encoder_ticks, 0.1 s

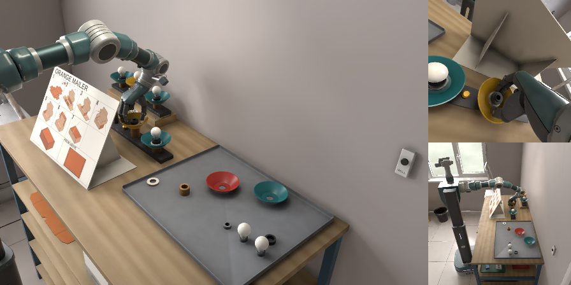R joints 44 102 -108 45 -11 90 28, 94 -683 94, 0 0 -100, 35 94 0, 39, tips 15 20 124, 24 74 125, 6 74 126, -10 41 66, -21 39 60. Torso joints 789. Base. Camera -927 173 787, 51 -68 -52, -79 -62 3
2550,3212,815,2559,1918,3077,2367,39,15,20,124,24,74,125,6,74,126,-10,41,66,-21,39,60,789,0,0,2048

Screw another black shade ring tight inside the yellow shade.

2535,3180,876,2527,1792,3141,2250,31,16,29,123,23,70,125,6,69,125,-10,41,64,-21,39,59,789,0,0,2048
